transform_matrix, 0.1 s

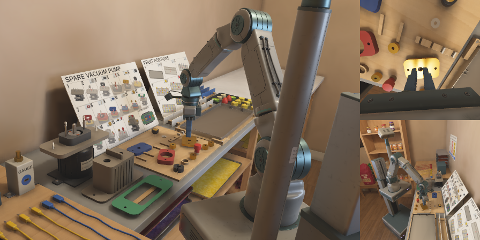R 563 -10 53, -6 -2 -100, 87 -50 -4, 14. Base. Camera -482 594 563, 82 -44 -35, -44 -89 9
matrix: 0.497 0.866 -0.059 0.563 0.866 -0.499 -0.023 -0.010 -0.049 -0.040 -0.998 0.053; gripper: 0.014
base: 0.000 0.000 0.000

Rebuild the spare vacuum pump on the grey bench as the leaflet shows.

matrix: 0.490 0.870 -0.059 0.564 0.871 -0.492 -0.023 -0.014 -0.049 -0.040 -0.998 0.046
